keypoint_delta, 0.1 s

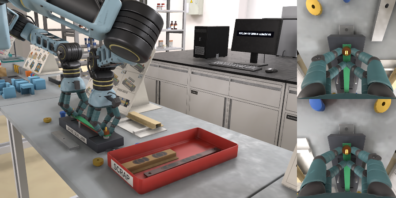R -141 328 831, -4 100 6, -79 0 -61, 15, tips 19 -15 131, 19 16 131, -19 6 128, -19 -7 128. L -270 328 992, 4 100 -6, 79 0 61, 15, tips 18 16 130, 19 -16 131, -19 -7 128, -19 7 128. Base. Camera 1232, 0 27 96, 100 0 0

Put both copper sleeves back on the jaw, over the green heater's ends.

R501499499503501503495501498t500497500i500503500m500503500r500497500 L500499500504501503496501497t500503500i500497500m500497500r500503500 B500500500
